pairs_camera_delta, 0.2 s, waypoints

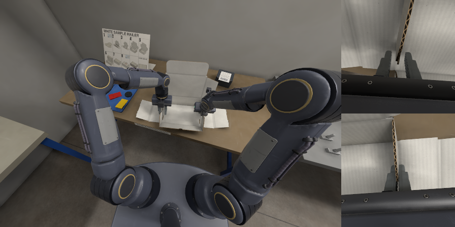R 193 -11 728, 4 21 98, 99 9 -6, 3. L -50 -8 722, -1 71 70, 100 8 -6, 25. Base. Head 6 54. Camera 613, 0 -58 -81

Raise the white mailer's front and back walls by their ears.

R: position x=-1 y=+3 z=+5 rotation rx=-1.6 ry=-0.2 rz=-0.2 grip=-3 | L: position x=-1 y=-16 z=-37 rotation rx=+0.8 ry=+0.1 rz=+0.2 grip=+40 | base forward=+1 left=+0 turn_left=+0.0
